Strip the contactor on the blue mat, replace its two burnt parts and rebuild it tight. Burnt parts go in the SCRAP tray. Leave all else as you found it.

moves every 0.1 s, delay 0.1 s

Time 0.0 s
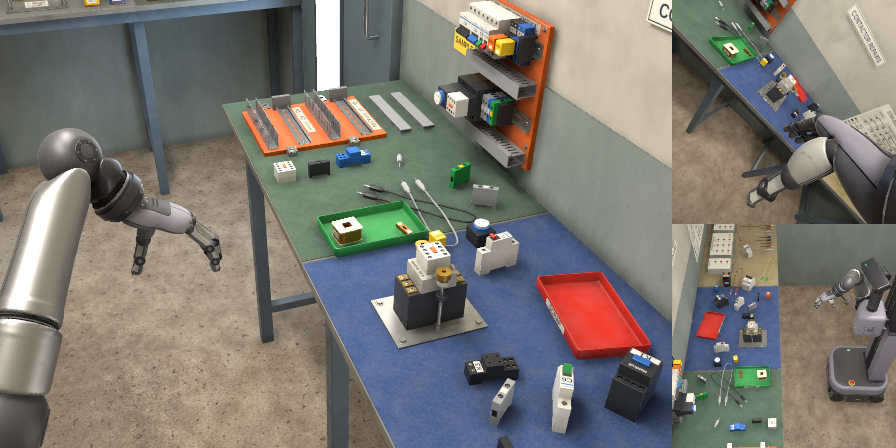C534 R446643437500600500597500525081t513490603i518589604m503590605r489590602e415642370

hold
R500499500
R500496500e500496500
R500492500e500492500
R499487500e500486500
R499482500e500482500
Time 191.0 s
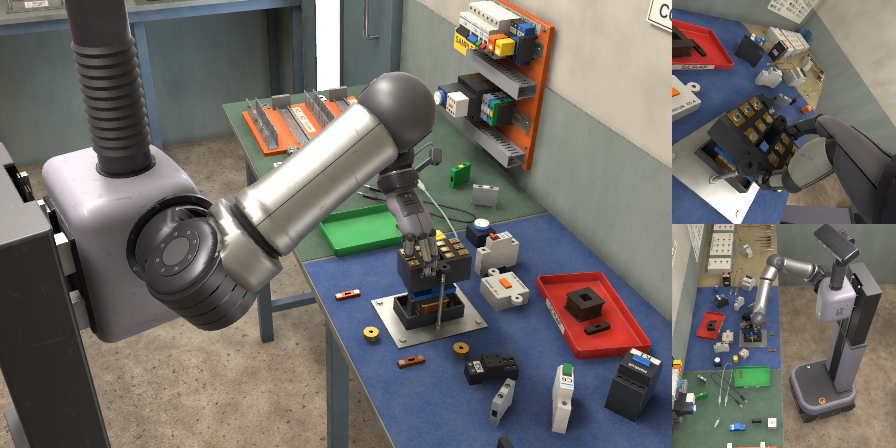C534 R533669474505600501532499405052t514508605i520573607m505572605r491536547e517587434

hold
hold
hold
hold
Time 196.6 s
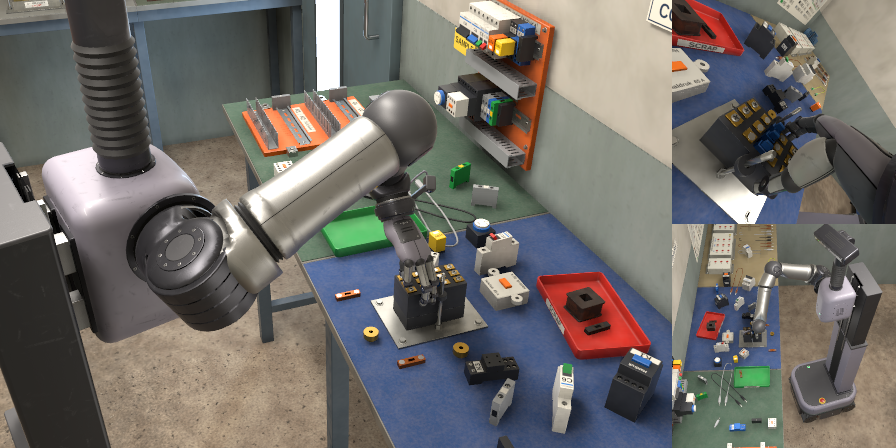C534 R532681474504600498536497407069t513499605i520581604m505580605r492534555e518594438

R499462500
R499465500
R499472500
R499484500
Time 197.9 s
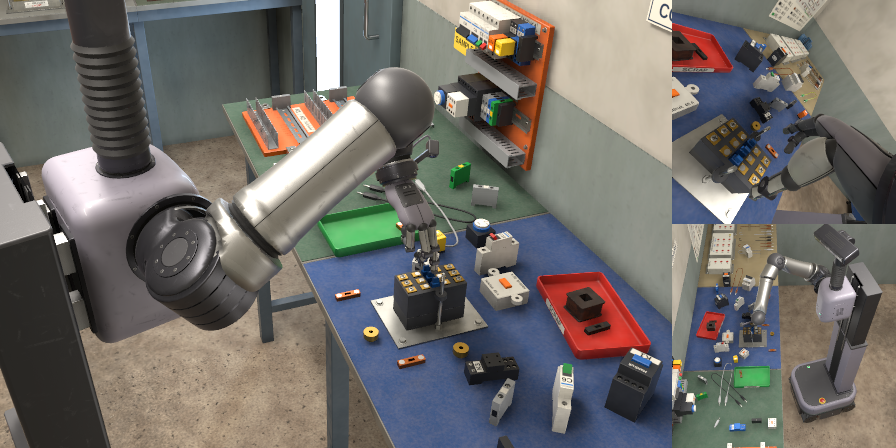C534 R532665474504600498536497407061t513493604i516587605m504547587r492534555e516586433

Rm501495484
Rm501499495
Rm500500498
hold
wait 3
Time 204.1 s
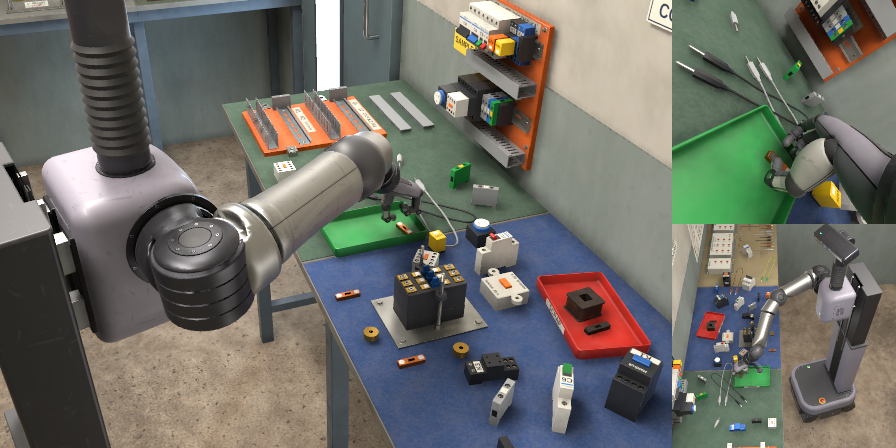C534 R532694541500600500587500550010t514523591i515556591m505536563r492534556e505620460

R499506500
R499506499
R499506499
R499507499
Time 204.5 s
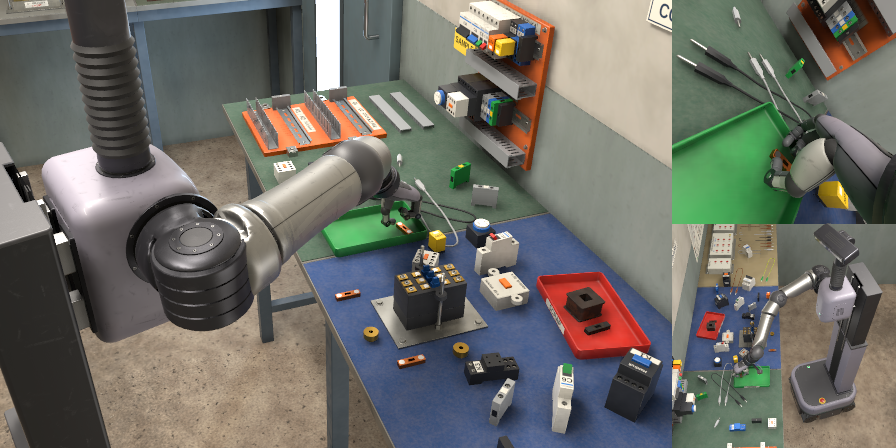C534 R532697541500600500587500550010t515523591i515556591m505536563r492534556e505622460

R500506500i500500501
R500504500
hold
hold
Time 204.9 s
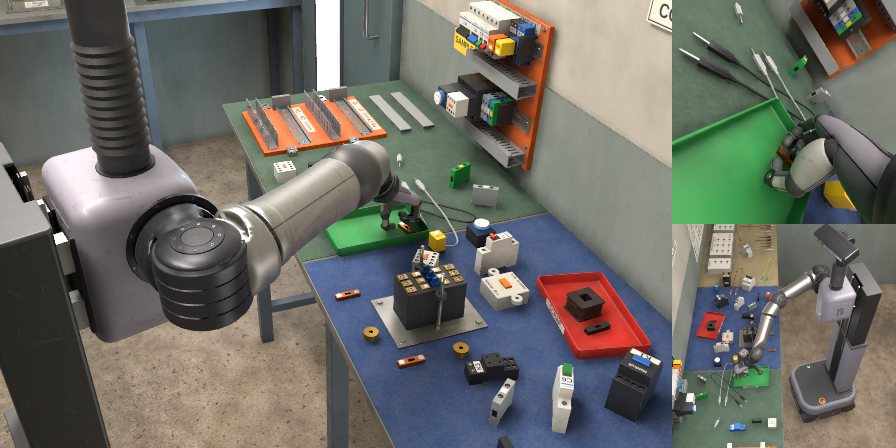C534 R532699541500600500587500550010t515523591i515556592m505536563r492534556e504624460

hold
Ri499500500
R499498500
R499491500
R499483500
R499477499
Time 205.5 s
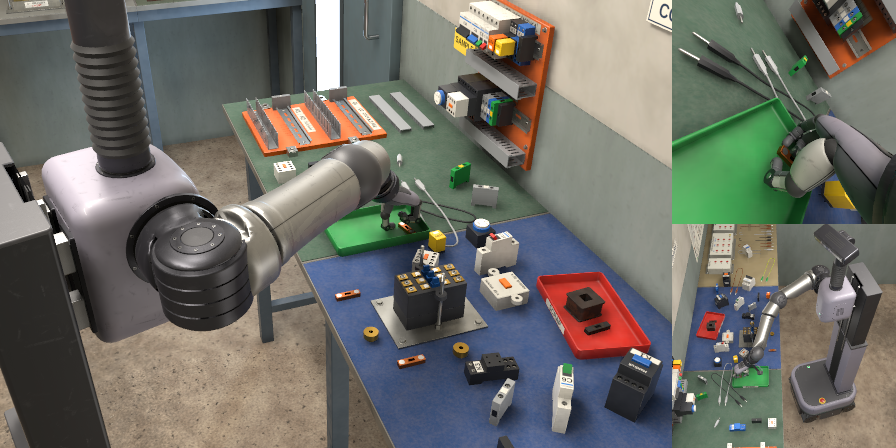C534 R532698541500600500587500550010t515523591i514556592m505536563r492534556e504623460

R499478499
R499485499
hold
hold
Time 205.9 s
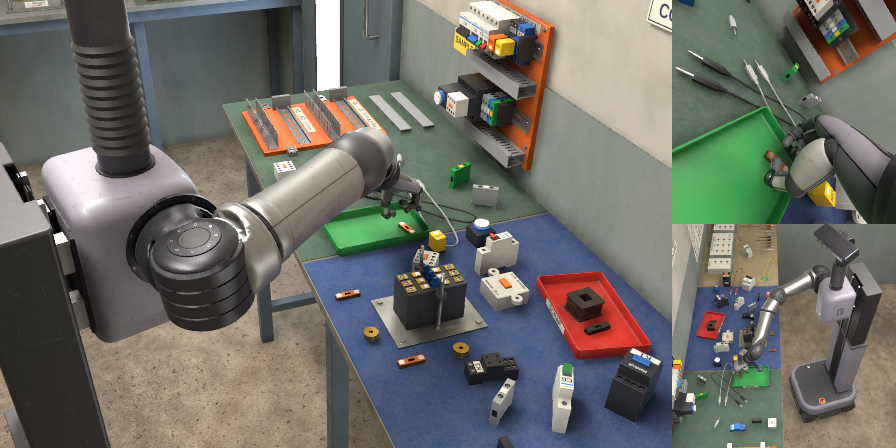C534 R532691541500600500587500550010t515523591i514556592m505536563r492534556e506618459

R499499500
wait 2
R500502500
R501504500
R501506500
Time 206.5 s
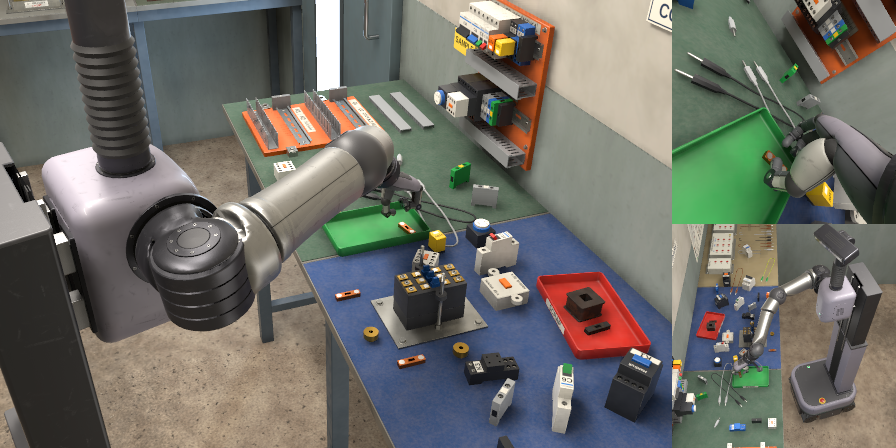C534 R532691541500600500587500550010t515523591i514556592m505536563r492534556e506618459

R501506500500499500500
R500506500
R500506499
R501506499
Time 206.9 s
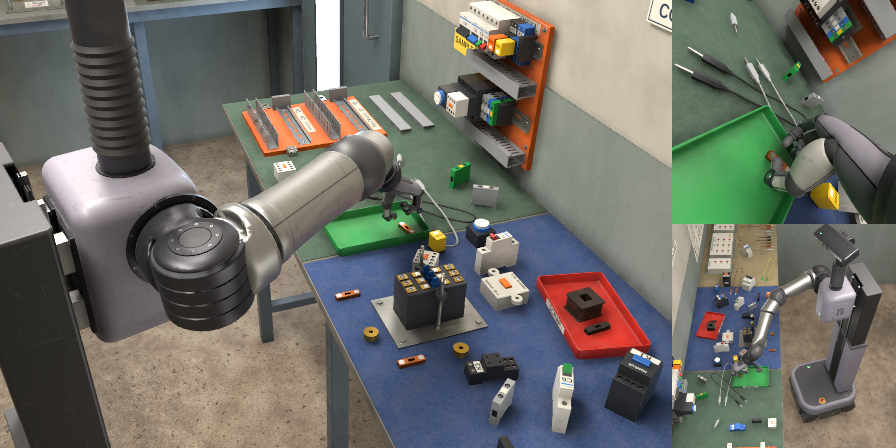C534 R532694541500600500586500551010t515523591i514556592m505536563r492534556e505620459

R501506500
R500506500
R499506500
R499506500
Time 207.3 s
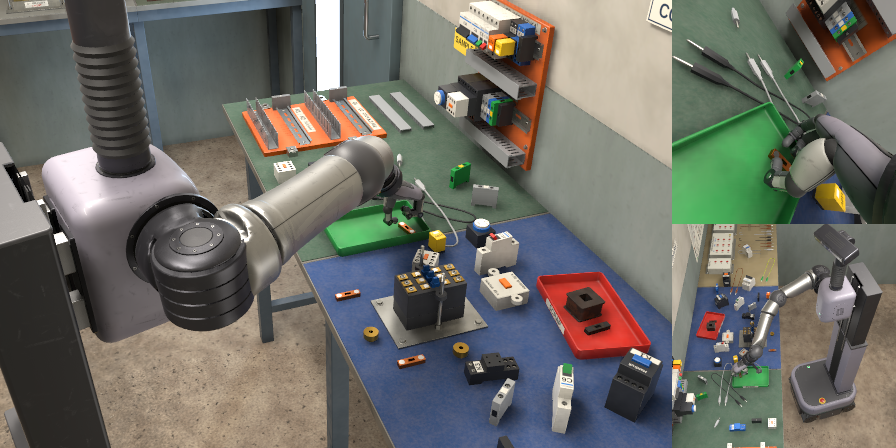C534 R533696541500600500586500551010t515523591i514556592m505536563r492534556e505622460

R500506500
R500506500
hold
hold
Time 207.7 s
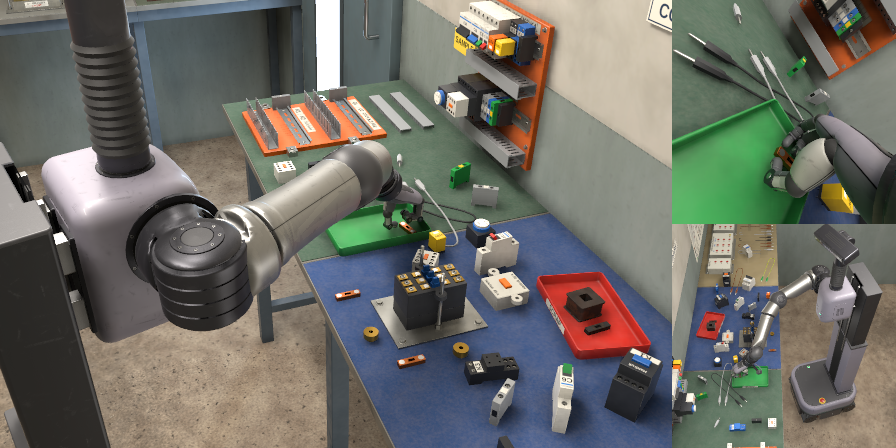C534 R533698541500600500586500551010t515523591i514556592m505536563r492534556e505624460

Ri500500499
hold
hold
hold
